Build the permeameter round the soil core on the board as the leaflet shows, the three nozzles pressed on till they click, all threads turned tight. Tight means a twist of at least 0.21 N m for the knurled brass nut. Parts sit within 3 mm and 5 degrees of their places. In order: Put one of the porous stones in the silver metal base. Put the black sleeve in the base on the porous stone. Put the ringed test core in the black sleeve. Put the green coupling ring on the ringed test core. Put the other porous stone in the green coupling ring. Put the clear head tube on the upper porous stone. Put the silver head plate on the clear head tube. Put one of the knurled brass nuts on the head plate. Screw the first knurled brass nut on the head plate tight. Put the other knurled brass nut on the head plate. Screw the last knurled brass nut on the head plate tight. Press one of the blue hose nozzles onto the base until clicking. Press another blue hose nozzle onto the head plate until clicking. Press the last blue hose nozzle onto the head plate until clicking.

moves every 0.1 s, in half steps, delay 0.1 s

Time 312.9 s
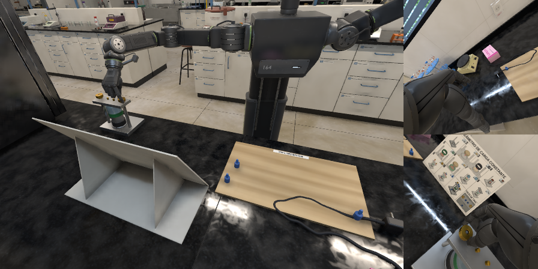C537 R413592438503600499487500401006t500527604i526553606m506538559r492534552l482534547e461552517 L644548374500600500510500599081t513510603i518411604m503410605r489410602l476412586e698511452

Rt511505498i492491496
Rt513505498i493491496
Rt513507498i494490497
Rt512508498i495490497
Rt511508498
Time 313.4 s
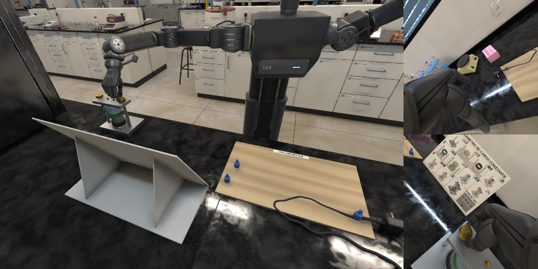C537 R413592438503600499487500401011t505523604i517556606m506538559r492534552l482534547e461552517 L644548374500600500510500599081t513510603i518411604m503410605r489410602l476412586e698511452

Rt508505499i499492498
Rt507498500i500499499
Rt507493501i500504500
Ri499504500
Rt503496500
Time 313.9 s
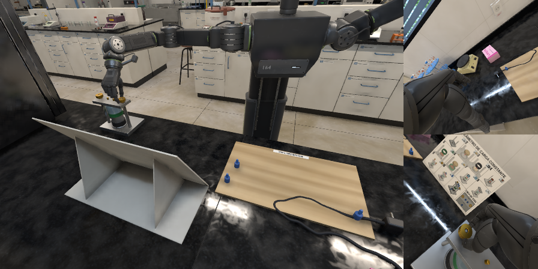C537 R412592438503600499487500401016t511519604i512558605m506538559r492534552l482534547e461552517 L643548374500600500510500599081t513510603i518411604m503410605r489410602l476412586e698511452

Rt499498500i500501500
hold
Rt501500500
Rt500501500i500501500m500500501r500500501
Rt499501500m499499503r500499503l501499503
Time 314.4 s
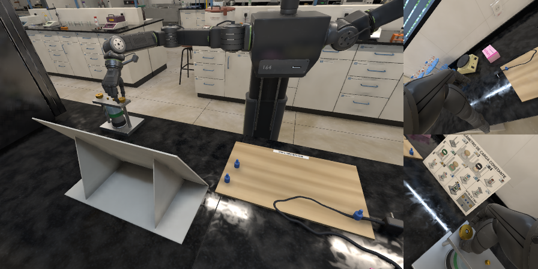C537 R413592438503600499487500401021t514516604i512560605m506538559r492534552l482534547e461552517 L644548374500600500510500599081t513510603i518411604m503410605r489410602l476412586e698511452

hold
R502500502501498504500t499497500i500505500m500499503r500500502
R504500501500494510500t500496500m500500501
R507500503499488520500m500500501
R509498503498482535500
R511498504496474549500
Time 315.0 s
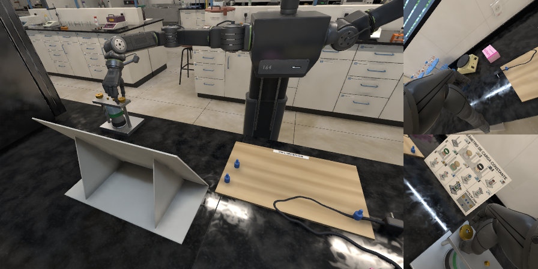C537 R413593438499600499489499401026t513513604i512566605m505537562r492534555l482533550e462552518 L644548374500600500510500599081t513510603i518411604m503410605r489410602l476412586e698511452

R513498504494468560500
R515500506493464566500e532516547
R515500506493464566500e534518547
R515502506495464564500e534520543
R511500504495468556500e530522535
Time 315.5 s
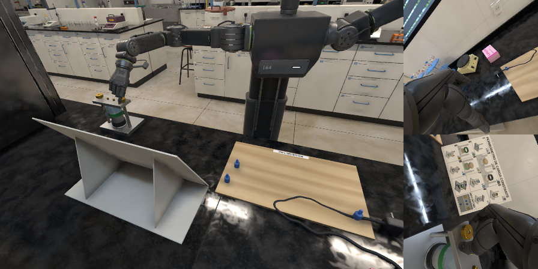C537 R414592438461592492511496401026t513513604i512566605m505537563r492534555l482533550e467554526 L644548374500600500510500599081t513510603i518411604m503410605r489410602l476412586e698511452

R511502502496474545500
R507500503496482533500
R504502501498488523500
hold
R502500502
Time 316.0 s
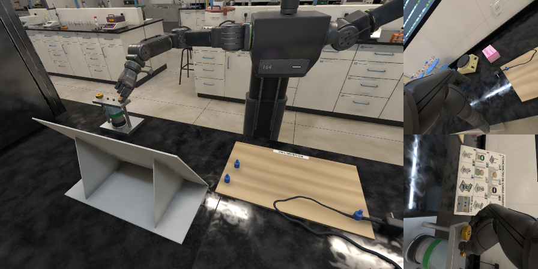C537 R415592439438576481529500404026t513513604i512566605m505537563r492534555l482533550e472557531 L644548374500600500510500599081t513510603i518411604m503410605r489410602l476412586e698511452

R502498502500498502500
hold
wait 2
Rt500503500i500498500
Rt500506500i500494500
hold
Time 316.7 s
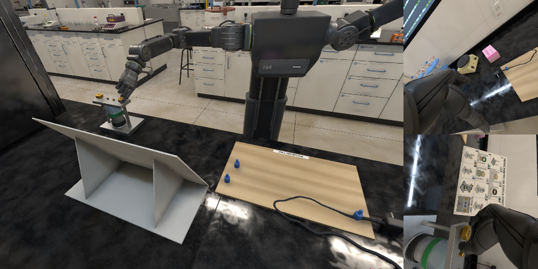C537 R415592439436574480530500405026t513513604i512566605m505537563r492534555l482533550e472558532 L644548374500600500510500599081t513510603i518411604m503410605r489410602l476412586e698511452

Rt500505500i500494500
Rt500504500i500494500
Rt500504500i500494500
Rt500503499i501495499
R500500502t502521493i504478492m500500498r500500498l500500499
Rt504536484i507464482m500500497l500500498
Rt506542477i508459474r500500497
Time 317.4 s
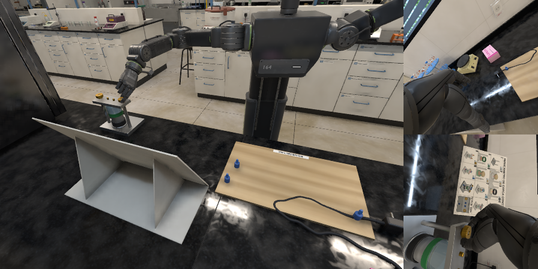C537 R415592438436574480530500405014t513521604i514557605m505537561r492534554l482533549e472558532 L644548374500600500510500599081t513510603i518411604m503410605r489410602l476412586e698511452

Ri508460475m500500497l501500498
Rt506542477i508459474r500500498l501500498
Rm500500497r500500498
Ri509458474r500500498l500500498
hold
Rt507540477m500500498r500500498l500500498
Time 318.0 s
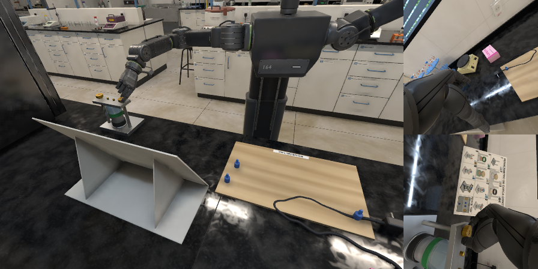C537 R415592439436574480530500405012t512523604i513557605m505537557r492534551l483533546e472558532 L644548374500600500510500599081t513510603i518411604m503410605r489410602l476412586e698511452

hold
R502498500500504500500
R502498500500512500500m500500498r500501498l500501499
R502498498500522500500
R502498498500528500500
R502498498500530500500
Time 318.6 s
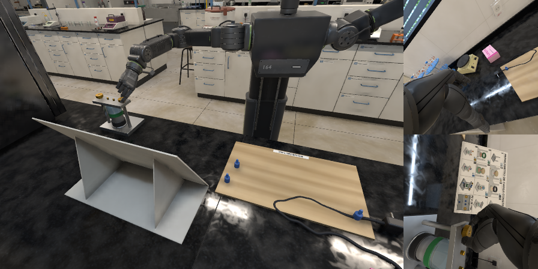C537 R415592439435574484524500403012t512523604i513558605m505537553r492535548l482534544e472557532 L644548374500600500510500599081t513510603i518411604m503410605r489410602l476412586e698511452

R502498498500530500500t507540478m500501499r499501499l500501499
R502498498500530500500
R502498498500532502500
R502498498500532502500
R502498498500532502500e492526487
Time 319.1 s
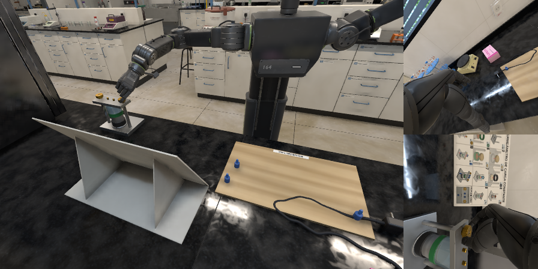C537 R415592439433574498504501400013t512523604i513558605m505538552r491535547l482535543e471557531 L644548374500600500510500599081t513510603i518411604m503410605r489410602l476412586e698511452

R500498498498528500500
R496498499498520500500
R496498501
hold
hold
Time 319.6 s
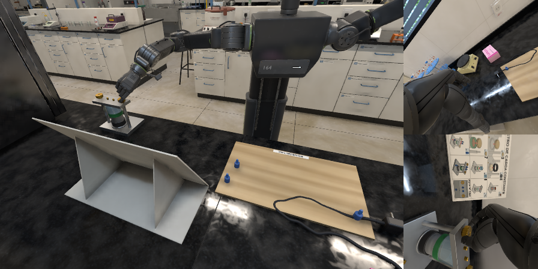C537 R415592438433574507489500401012t513524604i513557605m505538552r491535547l482535543e470561528 L644548374500600500510500599081t513510603i518411604m503410605r489410602l476412586e698511452

hold
R500500502500500500500
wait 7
Rt506533484i507464482r500501500
Rt502514496i502485496
Rt500499500i500501500r500499500
Rr500499500
Rt500499500i500502500
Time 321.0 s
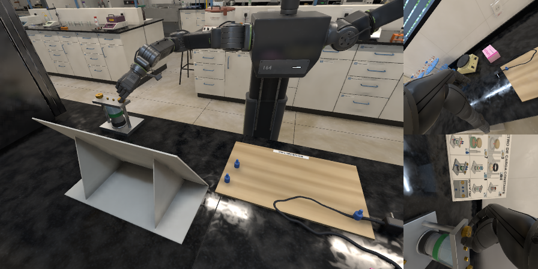C537 R415592438433574507489500401015t513521604i513559605m505538552r491535547l482535543e470561528 L644548374500600500510500599081t513510603i518411604m503410605r489410602l476412586e698511452

Rt500499500i500501500
Rt500495500i500504500m500500501r500500501l500500501
Rt500489500i500510500m500499504l500499503
Rt500491500i500510500m500498506r500499505
Rt500495500i499505500m500499506r500499503l501498504
Ri499499500m500500505r500499506l500500503
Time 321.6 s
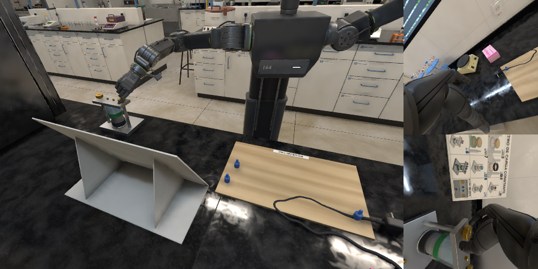C537 R415592438433574507489500401028t512513604i513569605m505537556r492535549l482534545e470561528 L644548374500600500510500599081t513510603i518411604m503410605r489410602l476412586e698511452

Ri500497500m500500504
Rl500500501
Rl500500501
R502498502r500500501
Rl500500501
hold
R500500502500496500500t500502500i500498500l501499501
R498500502500490500500t501509499i501491499m500500499r500500499l501499500
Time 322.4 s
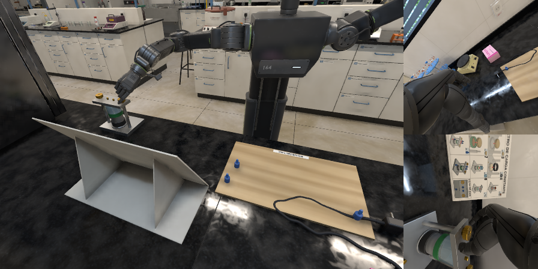C537 R415592438433574507489500401028t512511604i513567605m505536562r492533555l481534549e470561528 L644548374500600500510500599081t513510603i518411604m503410605r489410602l476412586e698511452

R497500505502478500500t500503500i500497500m500500501r500501500l501499501
R499500506502462500500t500499500i500502500
R499498508500450500500m500500501r500500501e511464518
R499496508498448500500e511470516
R497496507498454500500
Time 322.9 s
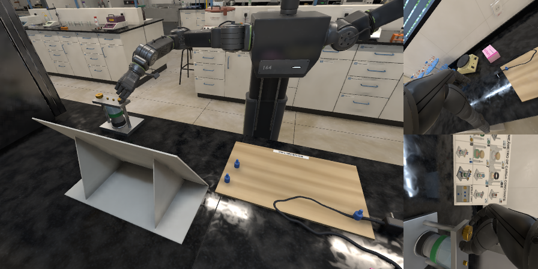C537 R415593438433575497506501400024t513514604i513565605m505536563r492534556l482533550e471557530 L644548374500600500510500599081t513510603i518411604m503410605r489410602l476412586e698511452

R497496505498466500500
R498498502498478500500
R500498502500488500500
hold
hold
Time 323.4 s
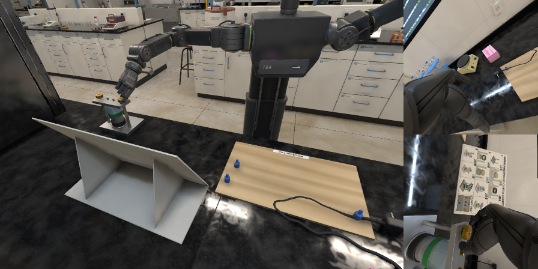C537 R414592439436574481529500404026t512513604i513566605m505536563r492534556l482532550e472555532 L644548374500600500510500599081t513510603i518411604m503410605r489410602l476412586e698511452

hold
hold
R502500500
R502500498
hold
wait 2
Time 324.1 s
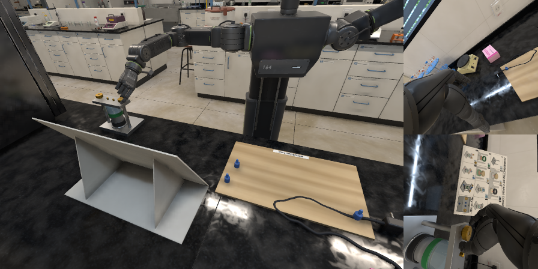C537 R414592438436575481530501405026t512513604i513566605m505536563r492534556l482532550e472555531 L644548374500600500510500599081t513510603i518411604m503410605r489410602l476412586e698511452

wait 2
Rt500505500i500496500
hold
Ri500495500
Rt500504500i500496500
Ri500496500
Rt500503500i500496500
Rt500499500i500496500
Rt500499500i500501500
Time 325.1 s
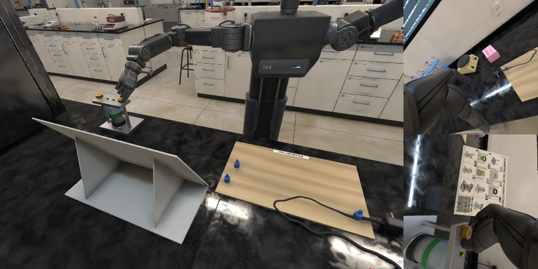C537 R415592438436574481530501405017t513518604i513559605m505536563r492534556l482533550e472555531 L644548374500600500510500599081t513510603i518411604m503410605r489410602l476412586e698511452

Rt502516496i502485496m500500498r500500498l500500499
Rt504533488i505470487m500500497l500500498
Rt505542478i507461477r500500497
Rm500500497l501500498
Rt505541477i508460476m500500497r500500498l501500498
Ri508460476r500500498
Rm500500497r500500498l500500498
